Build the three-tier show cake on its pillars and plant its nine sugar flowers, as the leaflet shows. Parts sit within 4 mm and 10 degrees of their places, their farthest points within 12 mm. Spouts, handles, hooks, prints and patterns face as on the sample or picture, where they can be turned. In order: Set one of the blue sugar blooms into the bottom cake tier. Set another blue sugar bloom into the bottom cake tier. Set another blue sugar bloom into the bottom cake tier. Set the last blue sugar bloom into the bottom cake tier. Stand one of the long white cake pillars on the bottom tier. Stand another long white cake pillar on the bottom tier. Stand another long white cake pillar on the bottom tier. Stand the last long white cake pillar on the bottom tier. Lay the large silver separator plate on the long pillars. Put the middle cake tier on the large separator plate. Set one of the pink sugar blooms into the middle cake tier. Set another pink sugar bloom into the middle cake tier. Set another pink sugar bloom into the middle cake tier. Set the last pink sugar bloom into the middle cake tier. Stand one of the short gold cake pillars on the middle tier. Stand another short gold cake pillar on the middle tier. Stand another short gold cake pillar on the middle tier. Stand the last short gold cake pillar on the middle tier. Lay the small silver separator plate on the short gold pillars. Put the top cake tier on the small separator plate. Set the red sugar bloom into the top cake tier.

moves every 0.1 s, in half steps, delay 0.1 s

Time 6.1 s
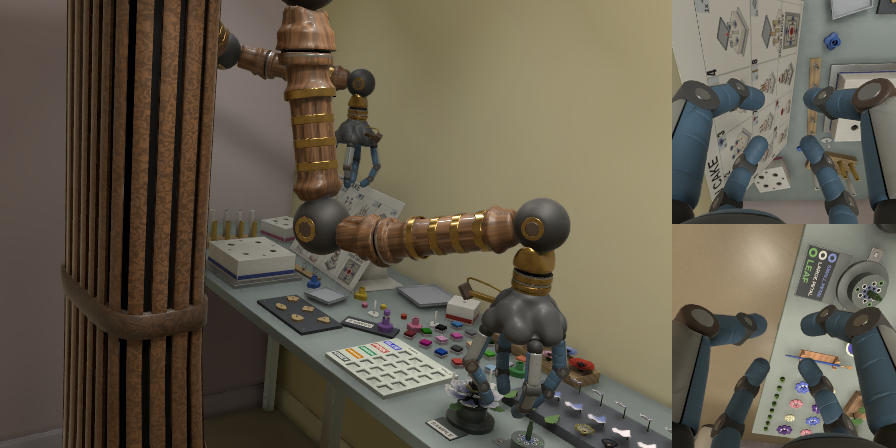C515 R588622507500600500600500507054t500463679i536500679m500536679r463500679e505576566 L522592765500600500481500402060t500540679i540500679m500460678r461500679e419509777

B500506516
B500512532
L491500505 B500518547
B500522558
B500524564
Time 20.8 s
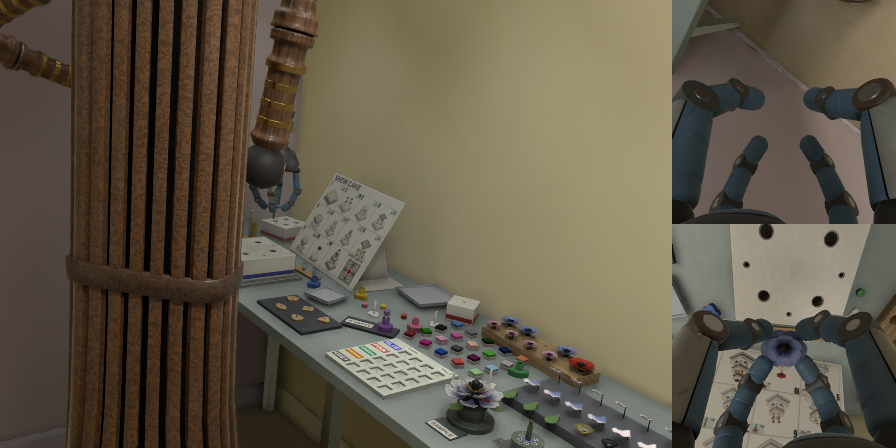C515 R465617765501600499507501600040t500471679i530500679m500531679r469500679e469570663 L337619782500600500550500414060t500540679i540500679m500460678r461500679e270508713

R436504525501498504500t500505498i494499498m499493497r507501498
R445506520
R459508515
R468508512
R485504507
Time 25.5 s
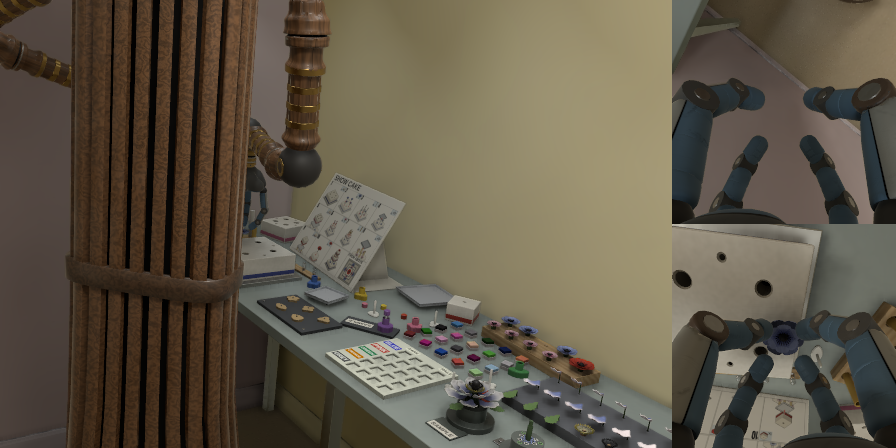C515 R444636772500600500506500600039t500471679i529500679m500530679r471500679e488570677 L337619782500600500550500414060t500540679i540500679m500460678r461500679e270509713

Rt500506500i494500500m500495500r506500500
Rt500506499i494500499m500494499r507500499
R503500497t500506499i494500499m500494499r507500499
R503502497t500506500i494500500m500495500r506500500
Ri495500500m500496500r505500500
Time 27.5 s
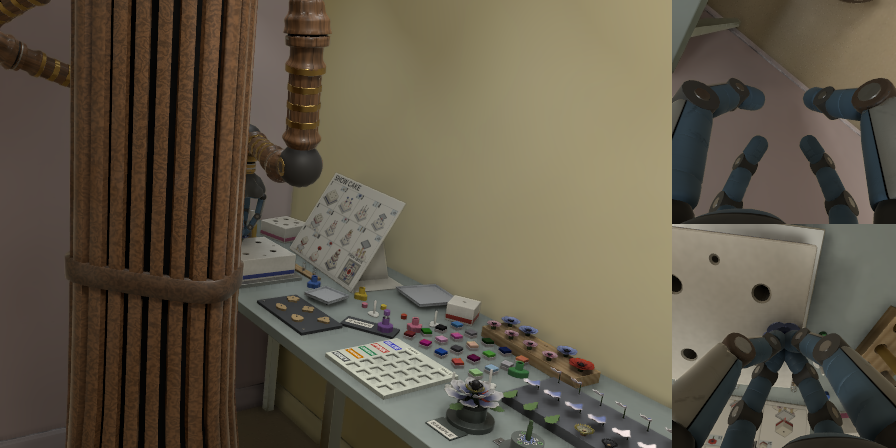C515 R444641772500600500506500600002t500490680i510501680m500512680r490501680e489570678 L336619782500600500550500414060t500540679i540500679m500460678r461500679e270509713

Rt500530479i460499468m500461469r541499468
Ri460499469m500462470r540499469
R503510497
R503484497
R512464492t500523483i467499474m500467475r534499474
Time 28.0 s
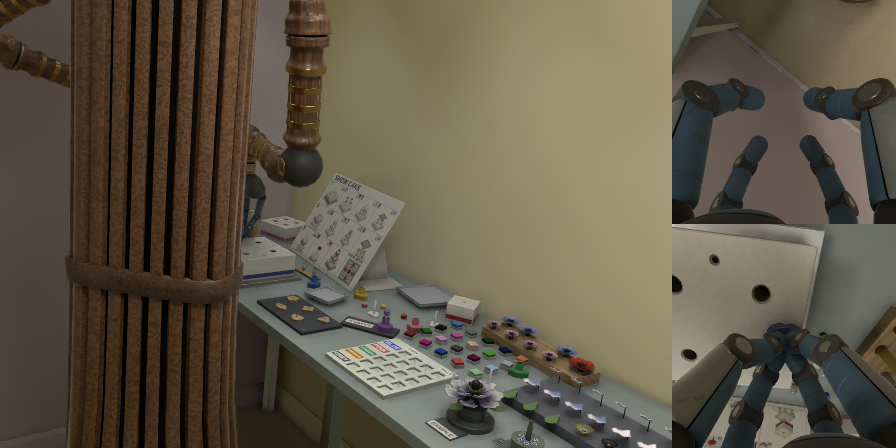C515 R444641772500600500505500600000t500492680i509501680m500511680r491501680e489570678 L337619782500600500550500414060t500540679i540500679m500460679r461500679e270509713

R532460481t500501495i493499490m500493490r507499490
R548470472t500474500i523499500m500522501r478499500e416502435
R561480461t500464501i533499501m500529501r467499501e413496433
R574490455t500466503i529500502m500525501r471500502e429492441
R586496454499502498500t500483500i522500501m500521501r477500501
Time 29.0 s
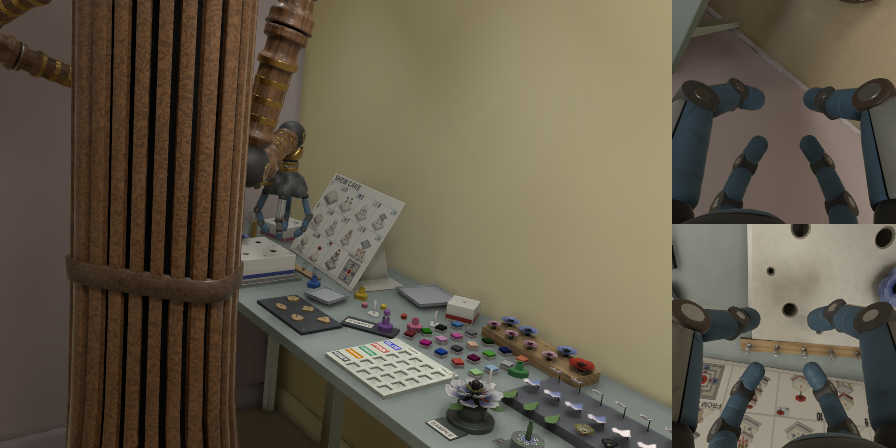C515 R478633754499600500507500600071t500454679i545500679m500545679r455500679e458568651 L337619783500600500550500414060t500540679i540500679m500460678r461500679e270509713

R601502447499502498500e486496490
R601502447e496498495
R601504447499502498500e502500499
R601504449
R599504447499502498500
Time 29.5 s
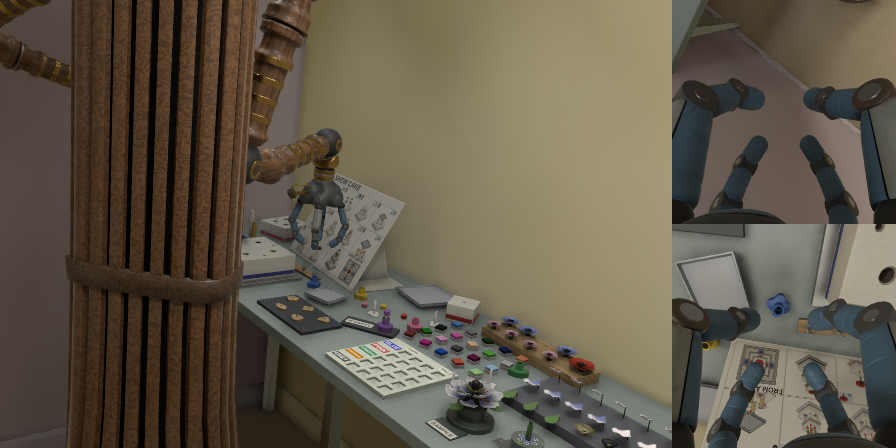C515 R505634739499600501508499600071t500455679i545500679m500545679r454500679e455566648 L337619782500600500550500414060t500540679i540500679m500460678r461500679e270509713

R599504447499504498500
R599504447
R597504448
R597504448497502499500e526508521
R599502447
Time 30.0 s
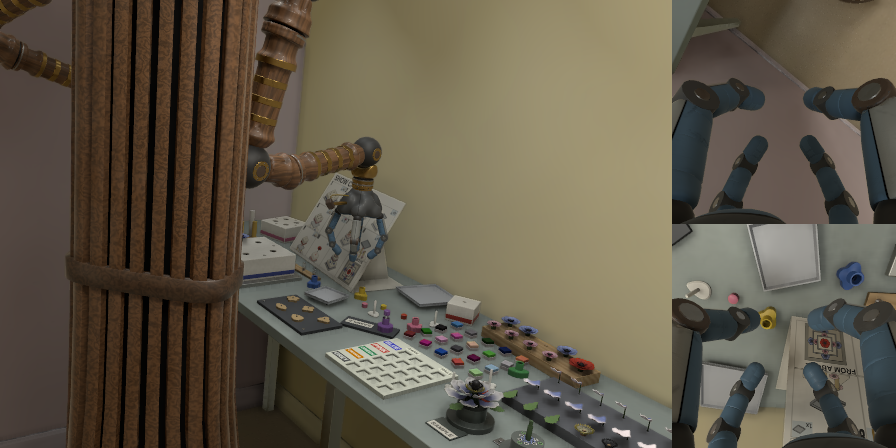C515 R532635725499600501510499600071t500455679i545500679m500545679r454500679e460568650 L337619782500600500550500414060t500540679i540500679m500460678r461500679e270509713

R597504448500502500500
R597504448500502500500
R598504445499502498500
R597504448499502498500
R597504448
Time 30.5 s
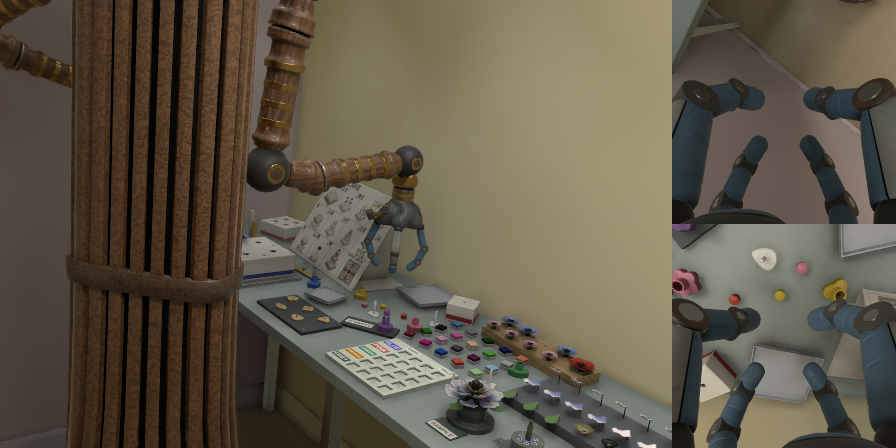C515 R559636711499600501512500599071t500455679i545500679m500545679r454500679e471570656 L337619782500600500550500414060t500540679i540500679m500460678r461500679e270509713

R597502448499502498500
R597502448
R598504445500502500500
R598504445500504500500
R597504448
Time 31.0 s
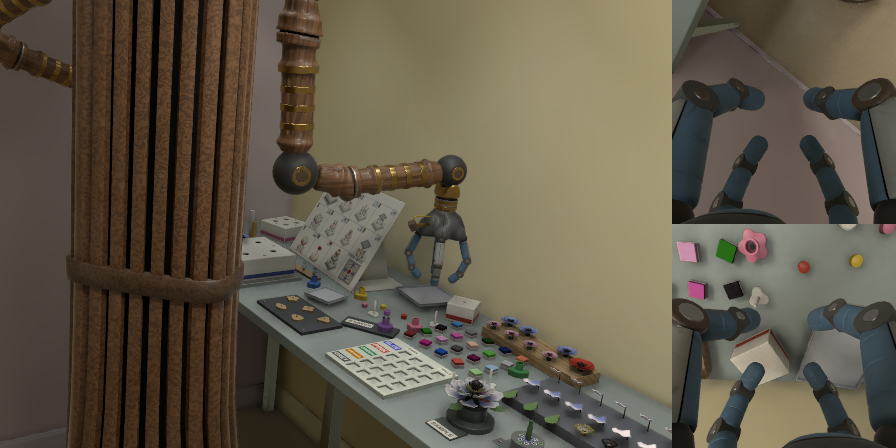C515 R586638697499600501513499599071t500455679i545500679m500545679r454500679e489571663 L337619782500600500550500414060t500540679i540500679m500460678r461500679e270509713

R597504448
R597502448
R595502449499502498500
R593502449e581480503
R579502458
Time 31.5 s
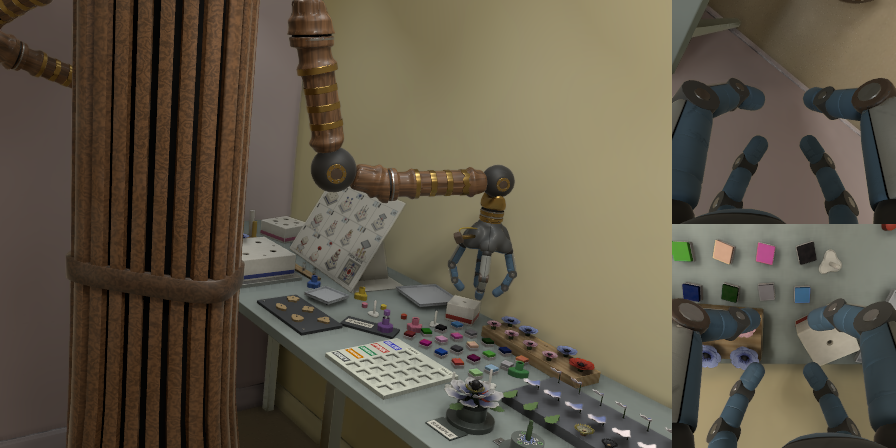C515 R613639683499600501515499599071t500455679i545500679m500545679r454500679e511568668 L337619782500600500550500414060t500540679i540500679m500460679r461500679e270509713

R555500468
R530500482
hold
hold
hold
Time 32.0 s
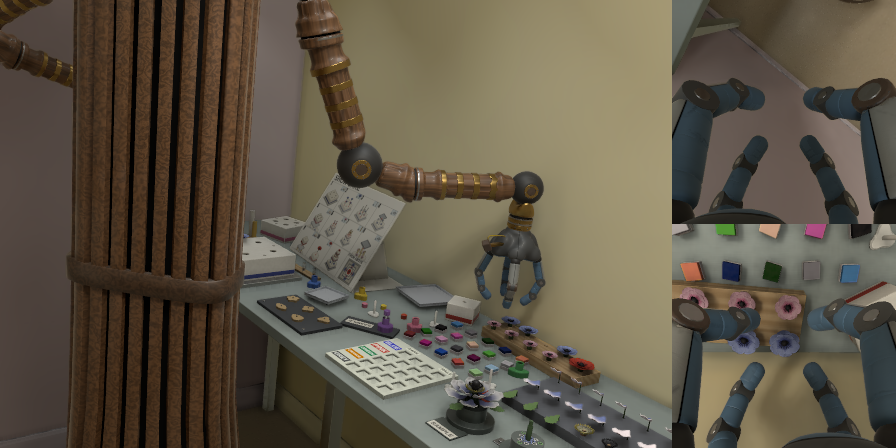C515 R626639676499600501515499599071t500455679i545500679m500545679r454500679e524564667 L337619782500600500550500414060t500540679i540500679m500460678r461500679e270509713

hold
hold
R497500499
hold
hold
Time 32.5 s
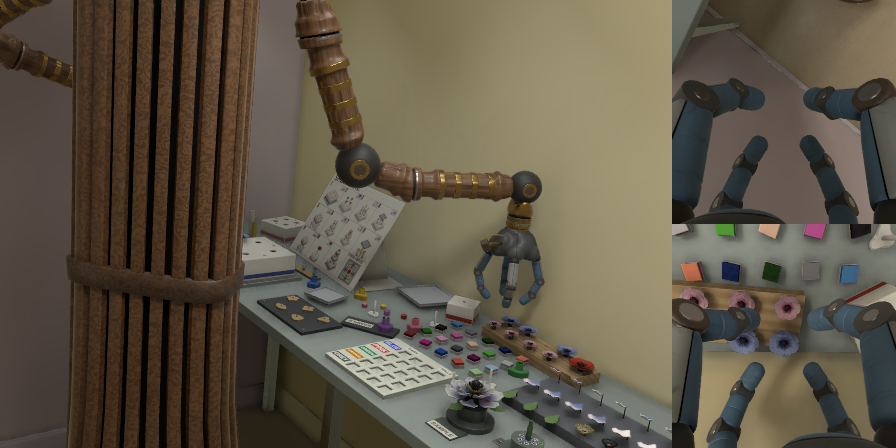C515 R626639676500600500515500599071t500455679i545500679m500545679r454500679e523564667 L337619782500600500550500414060t500540679i540500679m500460678r461500679e270509713

hold
R509512508t500501500i497500499m500497499r504500499
R522530516t500504499i493500498m500493498r508500498
R530552520t500501500i498500499m500498500r503500499
R528570521i501500500m500501500r499500500
R516562512499500498500m500503501
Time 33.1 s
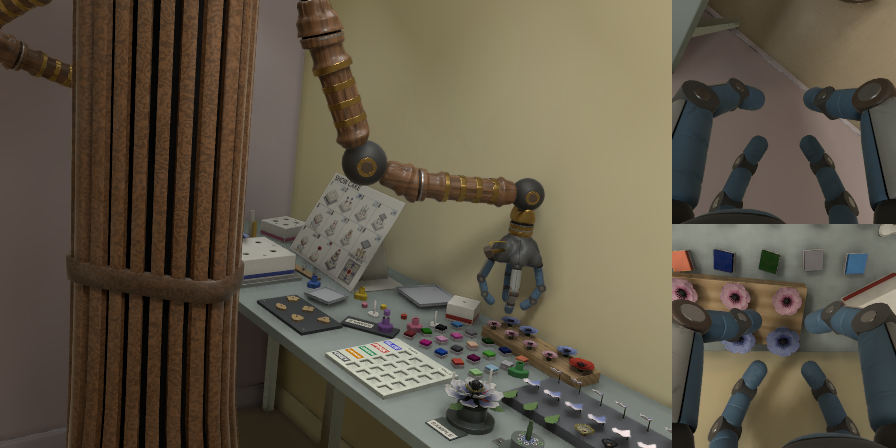C515 R630646679499600500515500599064t500457678i541500678m500541678r460500678e528562669 L337619782500600500550500414060t500540679i540500679m500460679r461500679e270509713

R505542503t500502501i499500501m500499501r501500501
R497522499t500504501i497500501m500496501r504500501
Rt500505500i496500500
R499500498t500506500i495500500m500494500r505500500
Rt500506500i495500500m500494500r506500500
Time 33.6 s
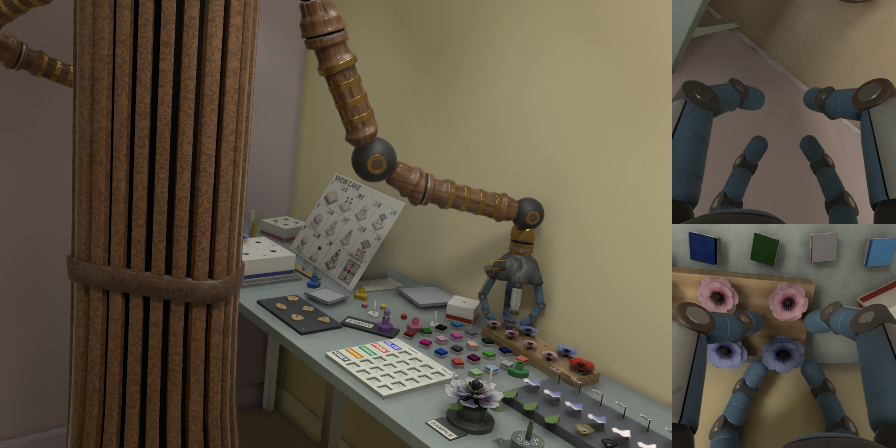C515 R632657681500600500515500599061t500460679i541500679m500541679r460500679e532560670 L337619782500600500550500414060t500540679i540500679m500460678r461500679e270509713

Rt500506500i495500500m500494500r506500500
Rt500506500i495500500m500494500r501500500
Rt500506500i495500500m500499499r500500499
Rt500506500i495500500
Rt500506500i495500500
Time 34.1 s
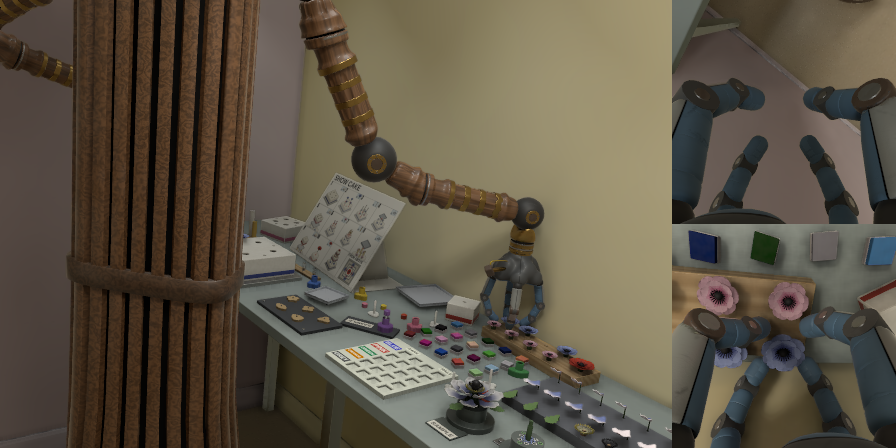C515 R632657681500600500515500599047t500469679i534500679m500535680r462499680e532560670 L337619782500600500550500414060t500540679i540500679m500460678r461500679e270509713

Rt500506500i495500500
Rt500506500i495500500
Rt500501500i495500500
Rt500500499i494500500
Ri494500500
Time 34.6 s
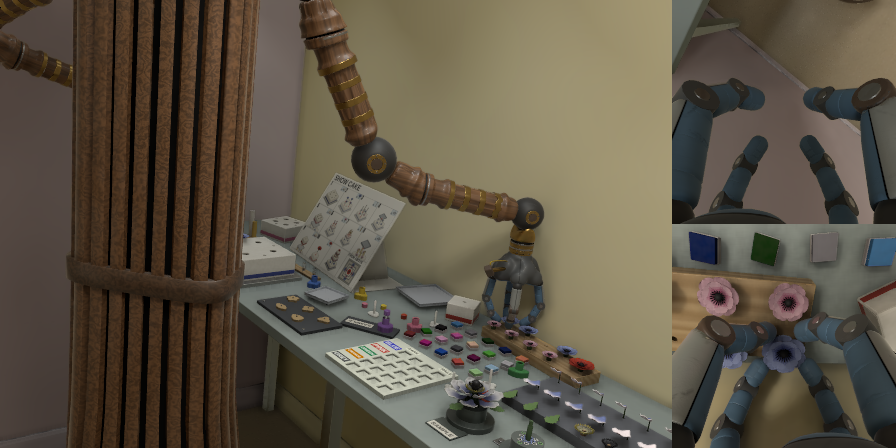C515 R632657681500600500515500599041t500476680i527500679m500537679r462500679e532560670 L337619782500600500550500414060t500540679i540500679m500460678r461500679e270509713

Ri494500500
Rt500503499i497500498m500497499r504500499
Rt500506498i494500496m500493498r508500498
Rt500504498i496500497m500495498r506500498e501498510
Rt500503499e500498519
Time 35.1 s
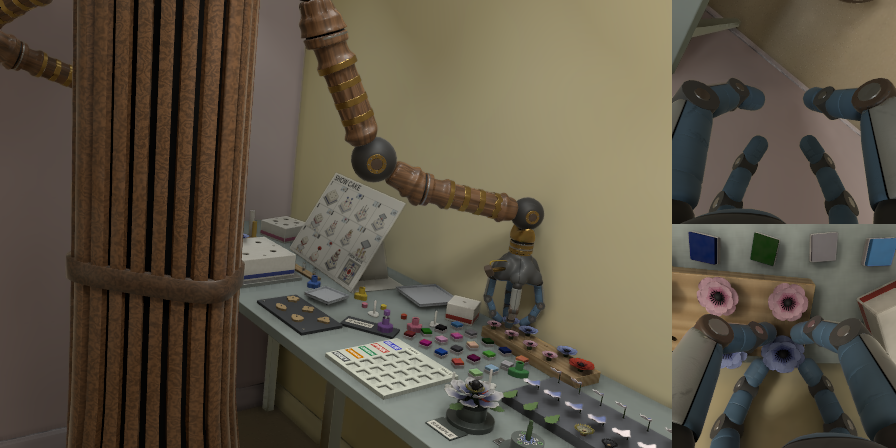C515 R632657681500600500515500599040t500476679i523500679m500536679r462500679e532560670 L337619782500600500550500414060t500540679i540500679m500460678r461500679e270509713

Re500498521
Re500498521
hold
R499498498e500496519
R499498498e500496525
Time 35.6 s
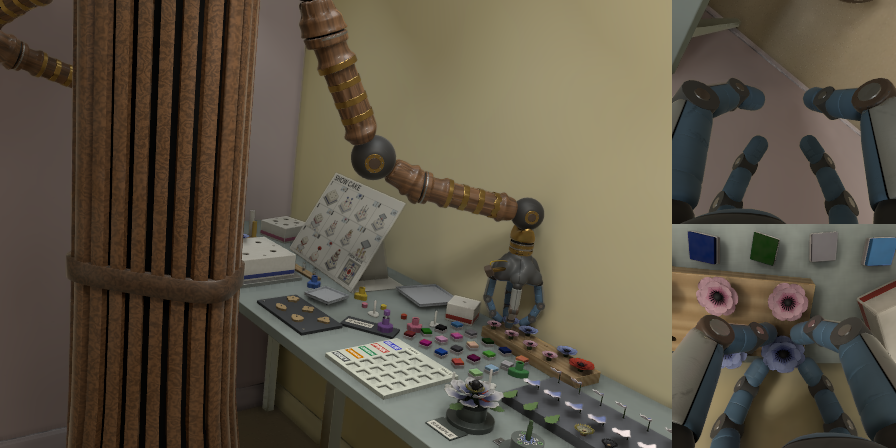C515 R632657681500600500515500599040t500476679i523500679m500536679r463500679e532560674 L337619782500600500550500414060t500540679i540500679m500460678r461500679e270509713

Rm500495498r506500497e502496525
R497488499t500504498
R499470498
R499458498i495501498r506500498
R497450499m499494498
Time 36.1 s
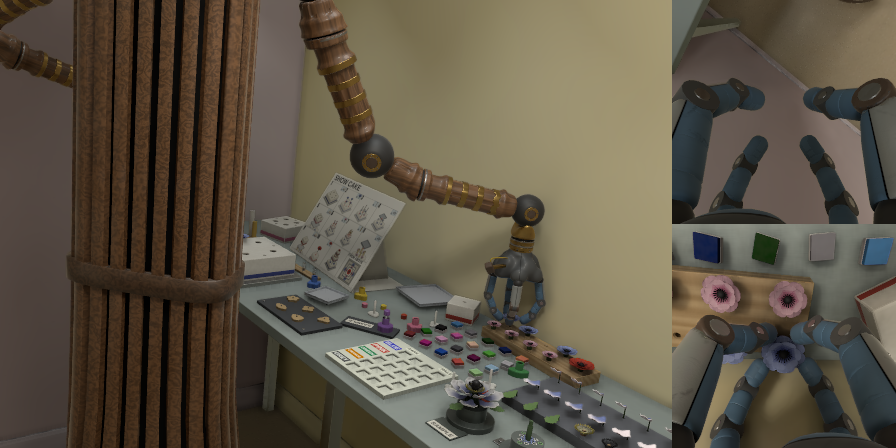C515 R632654681500600500515500599039t500477679i523500679m501536679r463500678e531560679 L337619782500600500550500414060t500540679i540500679m500460678r461500679e270509713

R491442492r506501498
R480434483
R468426485
R461418498501498502500
R445430520501496502500
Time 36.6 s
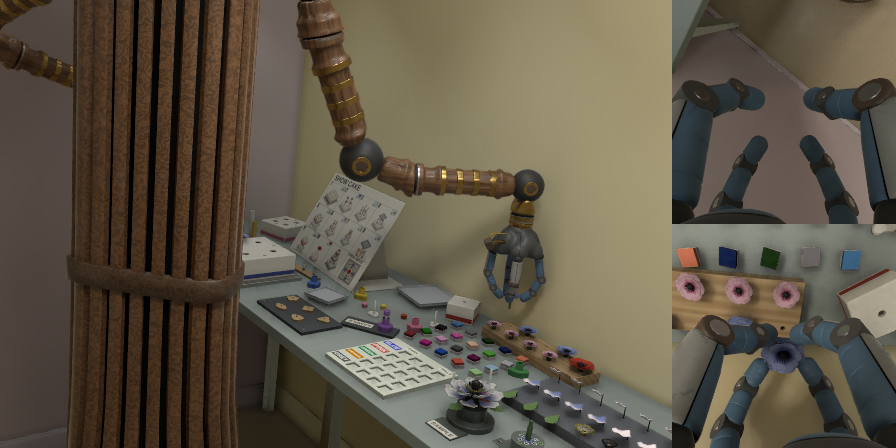C515 R628636679501600500515500599039t500477678i522500679m501536679r463500678e524563677 L337619782500600500550500414060t500540679i540500679m500460679r461500679e270509713

R423460542501494502500
R410484552501494502500
R405494556501494502500
R405498556501494502500
R405502556501492504500
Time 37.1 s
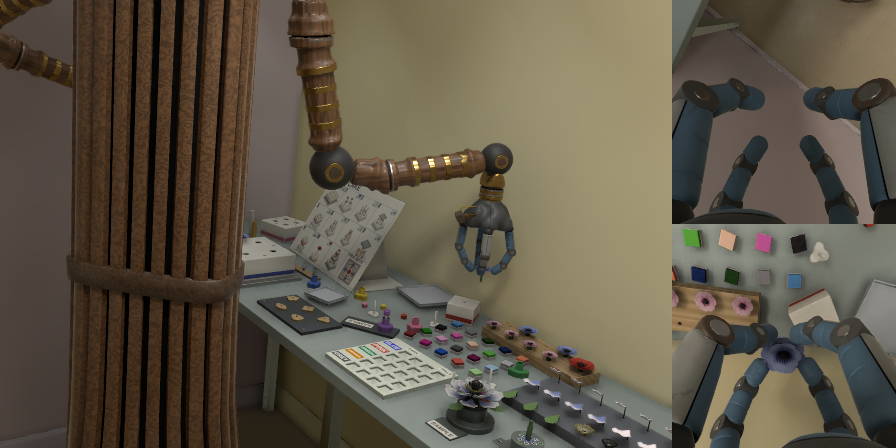C515 R607626690501600500510500599039t500477678i522500679m501536679r463500678e505569671 L337619783500600500550500414060t500540679i540500679m500460678r461500679e270509713

R406504555501492504500
R407506557501492502500
R405506556501494502500
R405506556503494503500i496502498m498493498r507502498
R404506554503492503500
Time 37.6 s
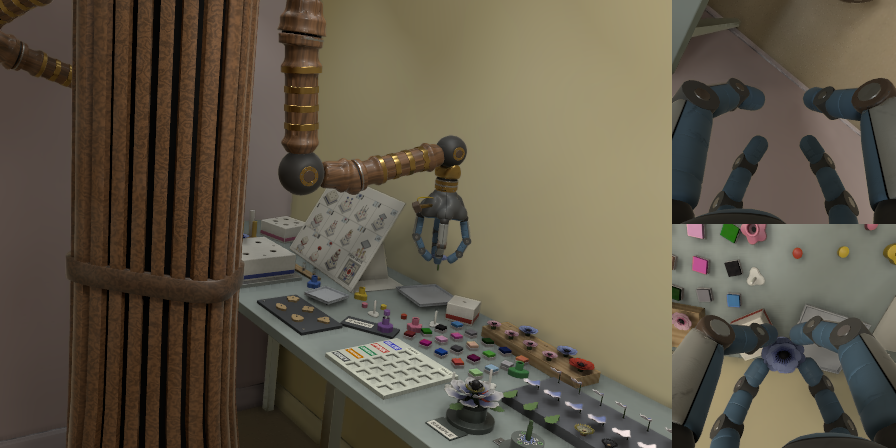C515 R581626706501600499504501600039t500477678i522500679m501536679r463500678e488571661 L337619782500600500550500414060t500540679i540500679m500460678r461500679e270509713

R403506552501492502500
R402506548501492502500
R403504546501492502500
R403504544501490502500
R400506541501492504500
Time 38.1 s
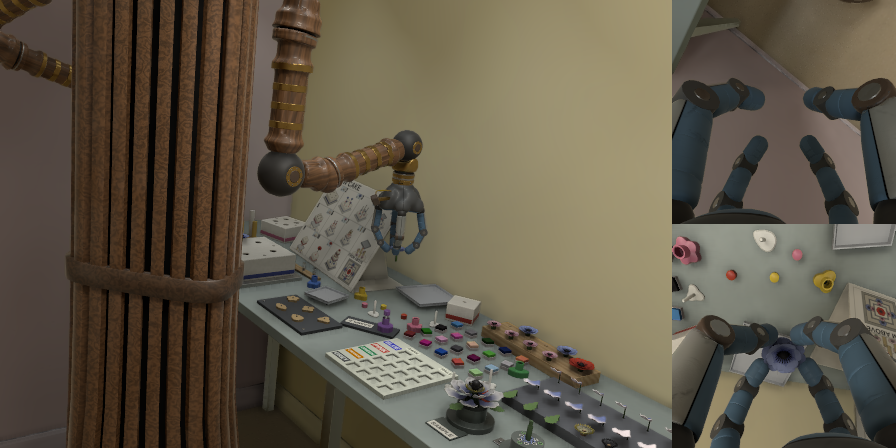C515 R554627720501600499497501600039t500478678i522500678m500536679r463500679e478570650 L337619782500600500550500414060t500540679i540500679m500460679r461500679e270509713

R398506537503492503500
R399504532503492501500
R398504529501492502500
R397504527501492502500
R401504525501492502500
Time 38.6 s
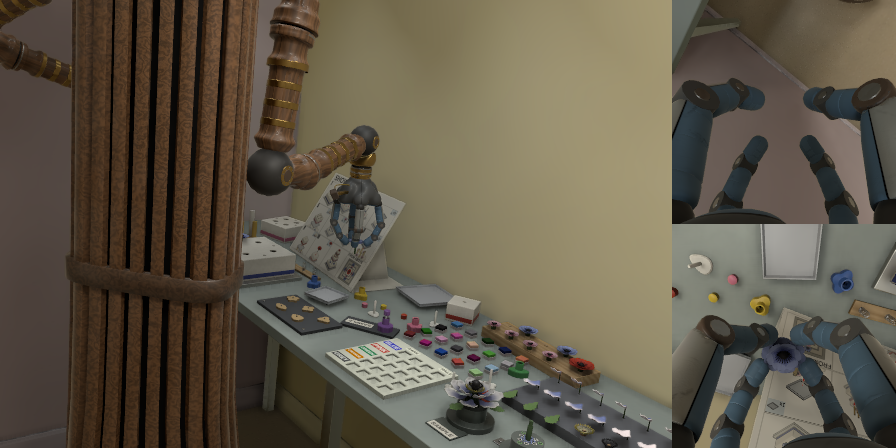C515 R525628731501600500489500599039t500478678i522500678m500536679r463500679e473569642 L337619782500600500550500414060t500540679i540500679m500460679r461500679e270509713

R406504520501492502500
R405504518501492502500
R401502517501494502500
R395502515501494502500
R395504513501492502500
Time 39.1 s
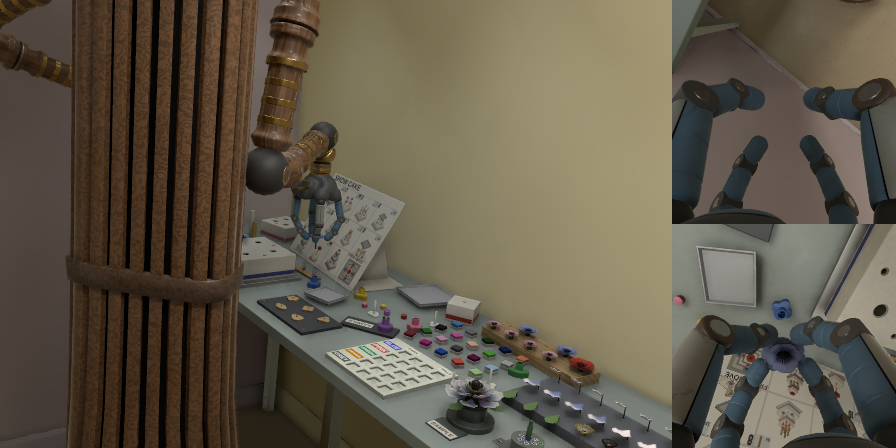C515 R497629737501600499482501598039t500478678i522500678m500536679r463500679e471568637 L337619782500600500550500414060t500540679i540500679m500460678r461500679e270509713

R395504515501492502500
R394502515501494502500
R394502515503494501500
R395502515501494502500
R395502515501494502500
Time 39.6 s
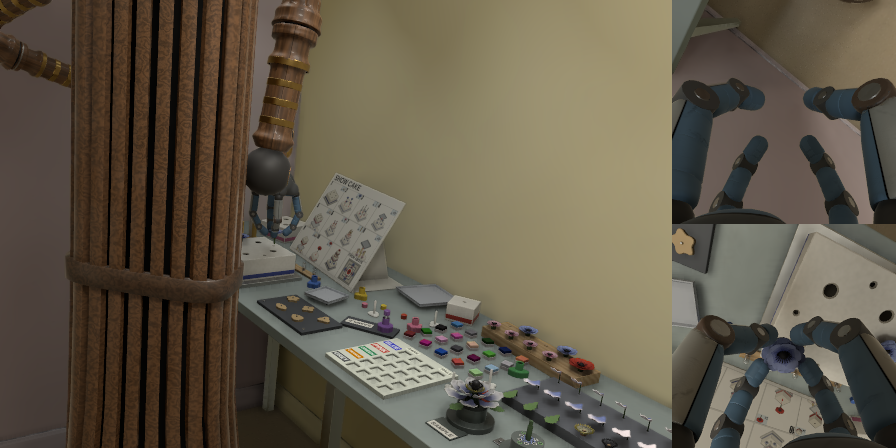C515 R467630742501600500476500597039t500478678i522500678m500536679r463500679e472568638 L337619782500600500550500414060t500540679i540500679m500460678r461500679e270509713

R398502516501494502500
R409502512501494504500
R435502508
R462500506
hold
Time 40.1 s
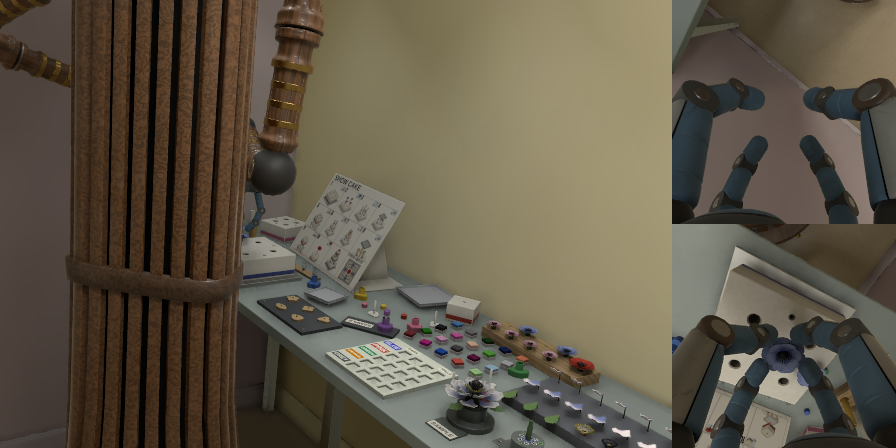C515 R441631746501600500471500596039t500478678i522500678m500536679r463500679e475570647 L337619783500600500550500414060t500540679i540500679m500460678r461500679e270509713

R499498498
hold
hold
Rt500501500m498492497r507502498
hold
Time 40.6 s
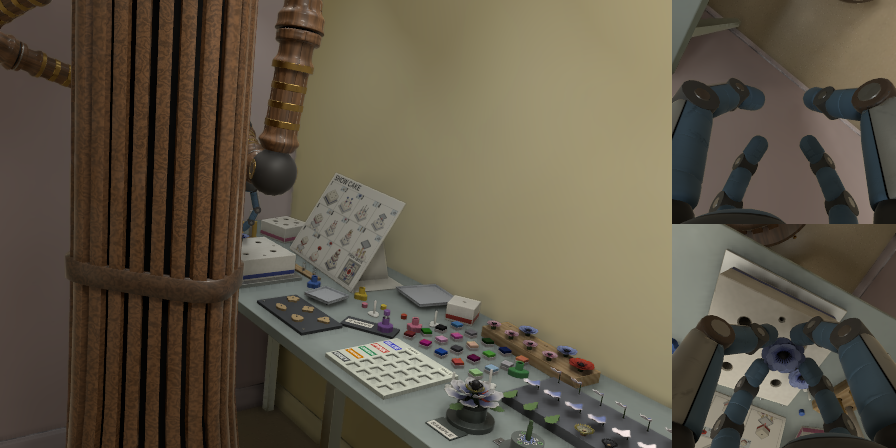C515 R439631746500600500471500596039t500478678i522500678m500536679r463500679e475570648 L337619782500600500550500414060t500540679i540500679m500460679r461500679e270509713

R504500499
Rr507502497
Ri497500498
R503498497
hold
R501500496t500502499
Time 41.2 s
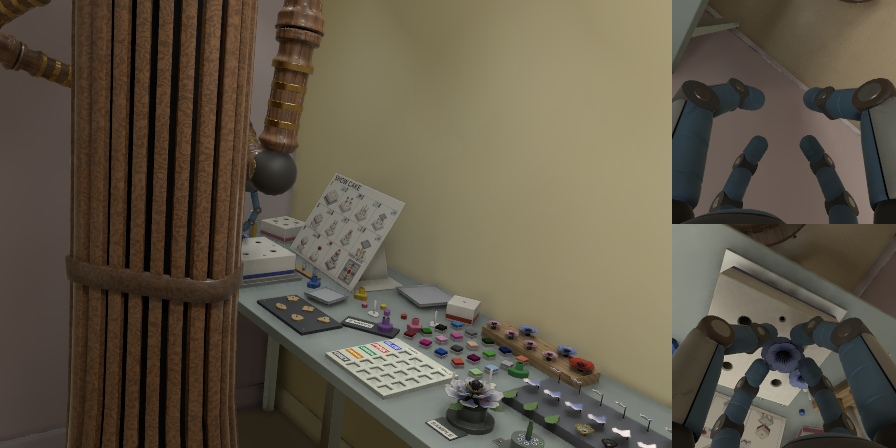C515 R440631746500600500471500596039t500477679i522500678m500536679r463500679e475570648 L337619782500600500550500414060t500540679i540500679m500460678r461500679e270509713

R499510490
R497522484
R497530484
R498532488
R499528492
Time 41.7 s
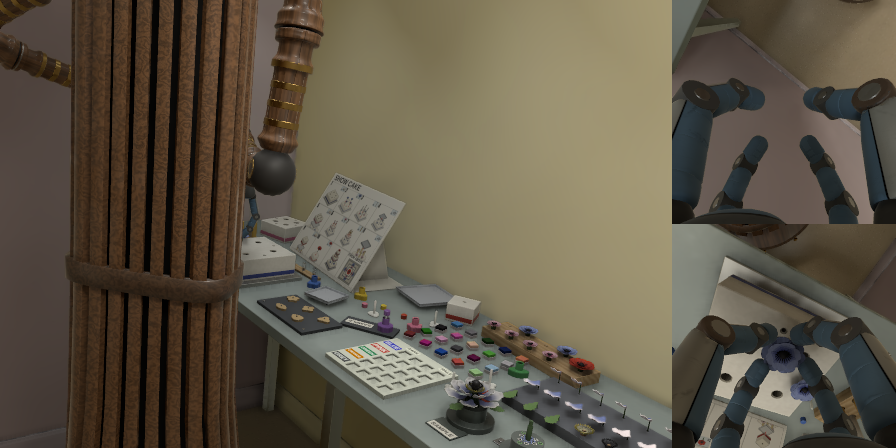C515 R439637744500600500471500596039t500477679i522500678m500536679r463500679e474570646 L337619782500600500550500414060t500540679i540500679m500460678r461500679e270509713

R501520496
R501512497
Ri497501499m498494498r506501498
Ri498501499m498495498r505501498
Ri497501499m498494498r506501498
Rm499495498r505501498
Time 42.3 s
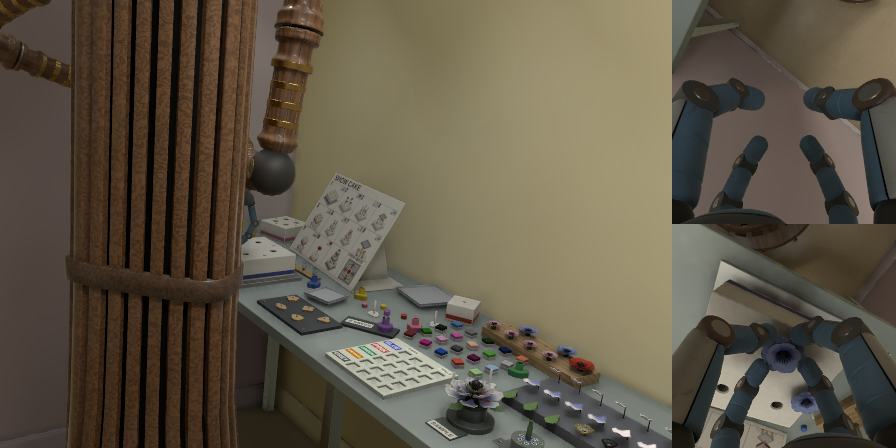C515 R438641743500600500471500596039t500477679i522500678m501536679r463500679e474569645 L337619782500600500550500414060t500540679i540500679m500460678r461500679e270509713

Rt500501499i499500499m499498499r502500499
Rt500499500i501500500m500501500r499500500
Rr499500500
Rt500498500i502500500m500502500r498500500
Rt500497500i503500500m500502500r498500500
Rt500494500i506500500m500505500r496500500
Rt500486500i515500501m500509500r491500500
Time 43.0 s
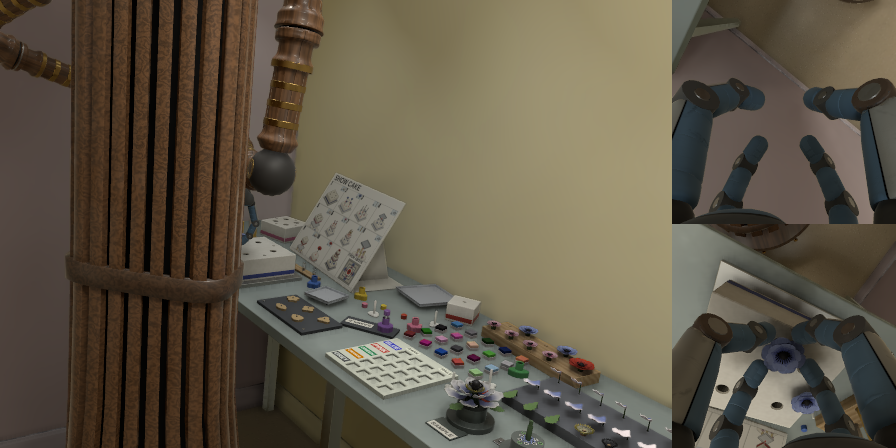C515 R439641743500600500471500596044t500474678i525500678m501539679r460500679e474569645 L337619782500600500550500414060t500540679i540500679m500460678r461500679e270509713

Rm499507500r493500500
Rm499503500r496500500
Rm499498500r501500500
R502490499i502500500m500496500r503500500
R502480499t500501500i498500500m500499500r501500500
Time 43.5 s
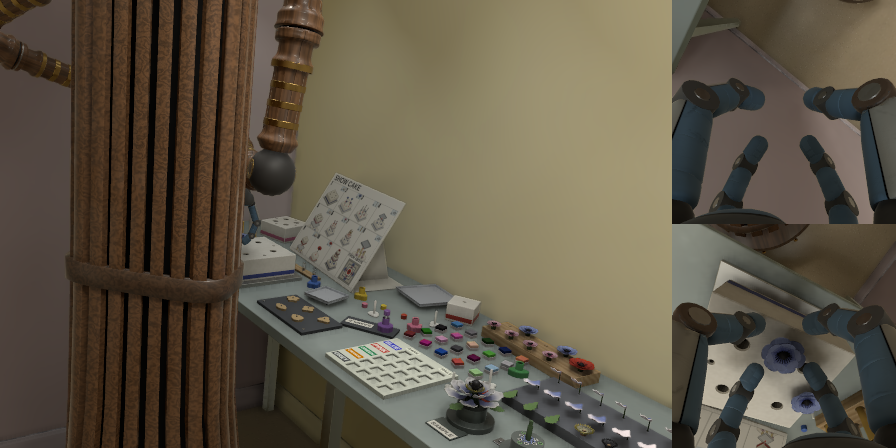C515 R439641743500600500471500596063t500461678i539500679m500544679r454500679e474569645 L337619782500600500550500414060t500540679i540500679m500460678r461500679e270509713

R506476504t500504500i495500500m500495500r504500500
R510474511m500495500r504500500
R509482510t500504500i495500500r504500500
Rt500504500i495500500m500495500r505500500
Rt500504500i495500500m500495500r504500500
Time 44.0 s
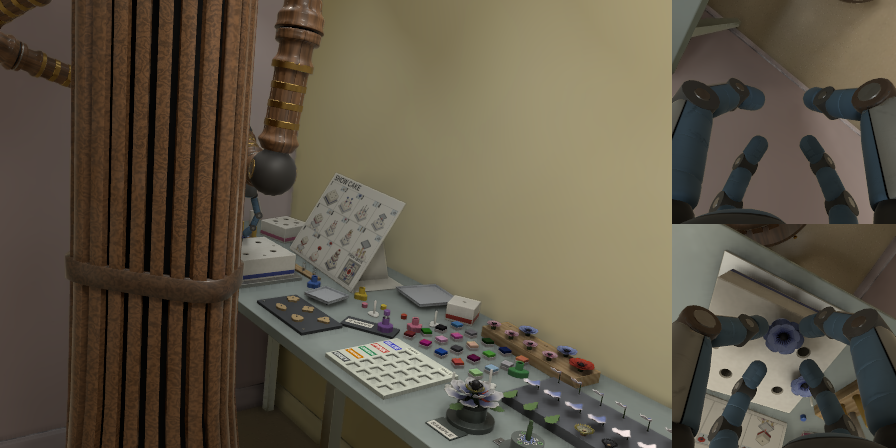C515 R440635746500600500471500596053t500466678i534500679m500538679r459500679e475570647 L337619783500600500550500414060t500540679i540500679m500460678r461500679e270509713

Rt500504500i495500500m500495500r505500500
Rt500504500i495500500m500495500r505500500
R501502497t500504500i495500500m500495500r505500500
Rt500504500i494500500m500495500r505500500
Rt500504500i494500500m500495500r505500500
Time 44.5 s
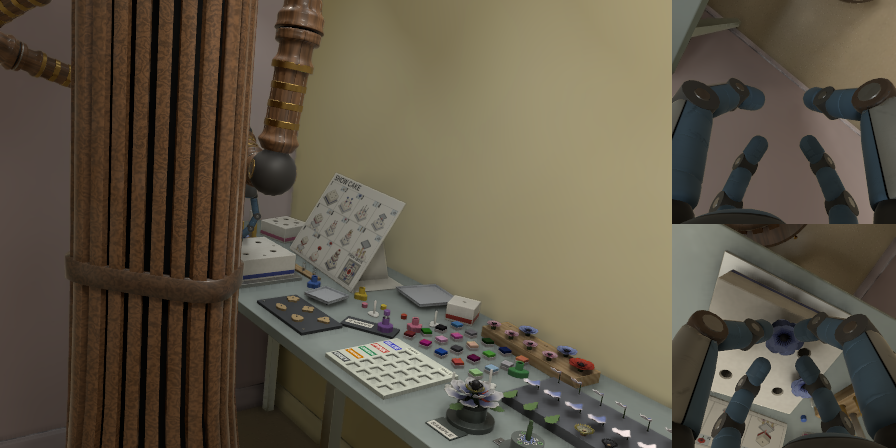C515 R440636746500600500471500596040t500472678i527500679m500531679r466500679e475570647 L337619782500600500550500414060t500540679i540500679m500460678r461500679e270509713

R501500497t500504500i494500500m500495500r505500500
Rt500504500i494500499m500495500r505500500
R501502497t500504501i494500500m500495500r505500500
Rt500504501i494500500m500494500r505500500
Rt500505500i495500500m500494500r505500500
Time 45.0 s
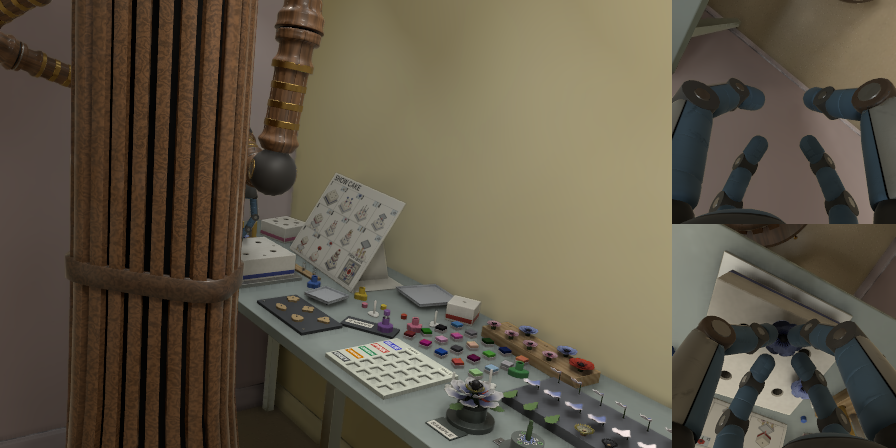C515 R440636746500600500471500596027t500478679i518500679m500524679r473500679e475570647 L337619782500600500550500414060t500540679i540500679m500460678r461500679e270509713

R501500497t500506500i494500500m500494500r505500500
R501506497t500506500i494500500m500494500r505500500
R501512497t500506500i494500500m500494500r505500500
R501514497t500506499i493500499m500494499r506500500
R503518497t500506499m500494499r506500499
